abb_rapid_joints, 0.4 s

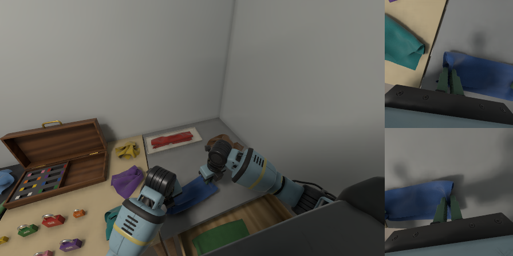R joints 38 34 -42 103 45 -94 30, 431 -208 867, 12 10 -99, 23 -97 -7, 10. L joints 29 -7 -41 95 4 -108 55, 391 -16 868, 17 -3 -98, 21 -98 7, 7. Torso joints 518. Base. Head -17 37. Camera 93 -26 1456, 76 -24 -60, -30 -96 0
T_ROB_R: MoveAbsJ [38.2,34.0,-42.0,103.4,45.5,-94.0,30.0], vmax, fine, tool0;
T_ROB_R: g_MoveTo 9.7;
T_ROB_L: MoveAbsJ [29.2,-7.3,-40.8,95.1,4.0,-107.9,55.1], vmax, fine, tool0;
T_ROB_L: g_MoveTo 7.1;
Set_torso [518.0];
Set_base [0.0,0.0,0.0];
Set_head [-17.2,37.2];

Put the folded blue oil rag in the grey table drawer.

T_ROB_R: MoveAbsJ [36.4,35.9,-41.1,107.5,45.2,-94.4,32.5], vmax, fine, tool0;
T_ROB_R: g_MoveTo 7.1;
T_ROB_L: MoveAbsJ [28.7,-7.3,-42.4,97.2,3.0,-109.1,55.1], vmax, fine, tool0;
T_ROB_L: g_MoveTo 4.7;
